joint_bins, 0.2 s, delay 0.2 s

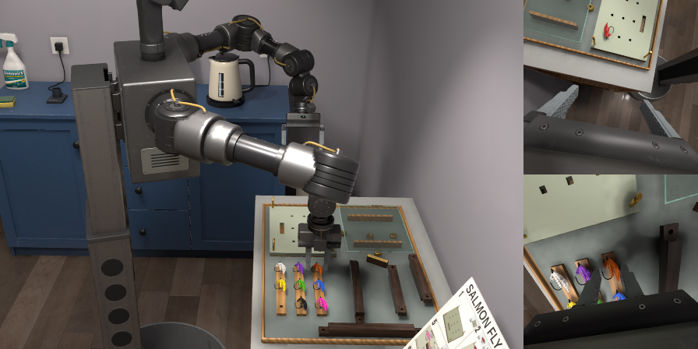R joints 87 46 -117 116 -64 -14 84, 419 -313 860, 0 1 -100, 96 -29 0, 36. L joints 93 33 -106 95 -56 19 50, 528 148 972, -12 -43 -90, -96 27 0, 110. Torso joints 794. Base. Camera -81 -1517 1850, 24 84 -48, 96 -26 1

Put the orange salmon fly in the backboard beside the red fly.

128 128 128 127 128 129 128 84 128 128 128 128 128 128 128 255 128 128 128 128
